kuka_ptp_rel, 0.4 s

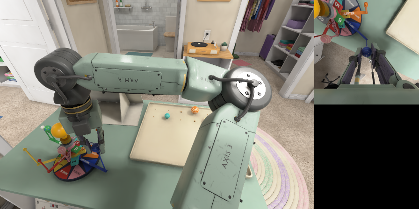R joints 42 112 -65 125 -58 96 74, 525 160 169, 0 0 -100, 26 -97 0, 25. Torso joints 540. Base. Camera 241 -7 533, 79 -6 -61, -7 -100 0

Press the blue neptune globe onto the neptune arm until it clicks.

PTP_REL {A1 -0.07, A2 -0.40, A3 -1.02, A4 0.62, A5 -0.83, A6 -0.74, A7 0.14}
GRIP(15.4)
